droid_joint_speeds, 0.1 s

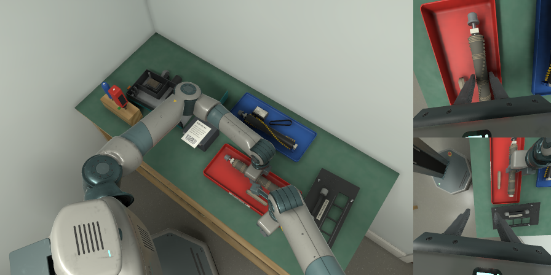R joints 114 21 -105 114 -72 76 -22, 504 -38 266, 0 0 -100, 94 33 0, 72. L joints 68 39 -81 106 72 -90 8, 569 188 37, -1 1 -100, 85 52 0, 41. Torso joints 746. Base. Camera 303 -175 1297, 10 43 -89, 93 -36 -7

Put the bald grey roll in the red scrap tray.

[0.00, 0.00, 0.00, 0.00, 0.00, 0.00, 0.00, 0.44, 0.00, 0.00, 0.00, 0.00, 0.00, 0.00, 0.00, 0.76, 0.000, 0.000, 0.000, 0.00]
